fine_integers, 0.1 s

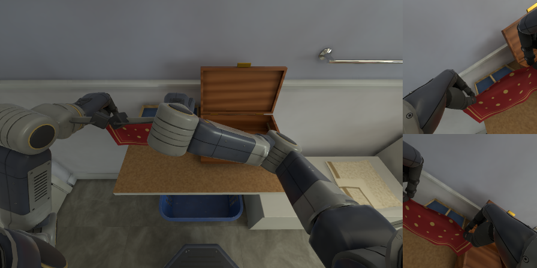R 462 83 245, 34 10 -94, 94 0 34, 0, tips 15 34 125, 17 47 124, 6 45 63, -10 43 56, -22 42 51. L 462 251 246, 34 -10 -94, -94 -1 -34, 0, tips 14 -36 126, 17 -49 125, 6 -45 63, -10 -43 56, -22 -42 51. Base. Head 0 50. Camera 110 2 597, 64 0 -77, 0 -100 0
46190,8272,24524,20505,20961,4653,0,1514,3352,12475,1727,4719,12433,611,4495,6274,-1000,4262,5602,-2168,4167,5067,46206,25066,24578,-20610,20859,-4713,0,1428,-3634,12588,1703,-4870,12474,626,-4490,6283,-990,-4307,5582,-2166,-4166,5056,0,0,0,3,8720

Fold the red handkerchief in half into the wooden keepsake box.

46183,8273,24527,20504,20961,4654,0,1529,4349,12227,1843,3836,12105,611,4468,6335,-1013,4288,5592,-2096,4084,5128,46202,25066,24581,-20611,20857,-4715,0,1596,-5253,12085,1867,-3884,12078,627,-4470,6257,-1002,-4332,5566,-2096,-4085,5125,-15,-14,0,5,8720
